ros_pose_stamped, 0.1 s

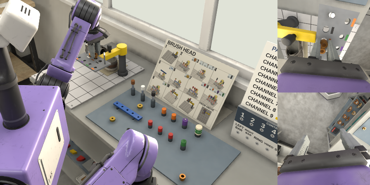R 380 -188 333, 0 0 -100, 0 100 0, 94. L 135 737 219, 0 0 -100, -70 -71 0, 23. Base. Camera 398 -591 1001, -3 79 -61, 100 3 0
right_pose: {position: {x: 0.3797, y: -0.1882, z: 0.3334}, orientation: {x: -0.001, y: 1.000, z: 0.000, w: 0.000}}
right_gripper: {position: 0.0940}
left_pose: {position: {x: 0.1354, y: 0.7371, z: 0.2190}, orientation: {x: -0.925, y: 0.380, z: -0.001, w: 0.001}}
left_gripper: {position: 0.0227}
base: {forward: 0.0000, left: 0.0000, turn_left: 0.000}

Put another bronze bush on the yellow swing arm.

right_pose: {position: {x: 0.3800, y: -0.1884, z: 0.3334}, orientation: {x: -0.001, y: 1.000, z: 0.000, w: 0.000}}
left_pose: {position: {x: 0.1365, y: 0.7367, z: 0.2168}, orientation: {x: -0.925, y: 0.380, z: -0.001, w: 0.001}}
left_gripper: {position: 0.0000}
base: {forward: -0.0003, left: 0.0000, turn_left: 0.000}
